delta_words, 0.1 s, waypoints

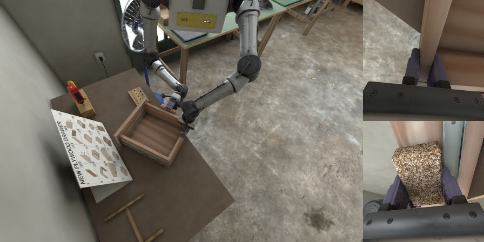R -35 832 596, -46 0 -89, -2 100 1, 54. L 71 828 476, -2 100 0, -88 -2 47, 16. Base. Camera 1700, 4 85 53, 100 -5 0

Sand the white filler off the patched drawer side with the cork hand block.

R right 74 up 1 near 45 cw 3 close 10 L right 3 down 1 away 3 cw 2 close 16 B500500500
